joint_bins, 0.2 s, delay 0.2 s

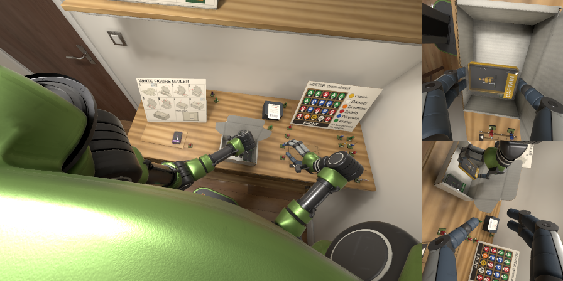R joints 22 -8 121 17 -109 -66, 459 -221 295, 51 66 -56, 39 40 83, 50, tips 0 -34 146, 12 33 146, -12 33 147. L joints -36 5 81 -29 -64 -124, 459 -10 98, -8 -2 -100, 97 21 -9, 79, tips 0 47 145, 12 -50 147, -12 -49 146. Torso joints 838. Base. Head 22 67. Camera 87 21 999, 36 15 -92, 37 -93 0

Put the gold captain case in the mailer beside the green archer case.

128 128 128 128 128 128 101 128 128 128 128 128 128 128 128 128 128 132 111 123 139 136 129 128 128 128 128 128 128 128 128 128 128 128 128 128 128 128
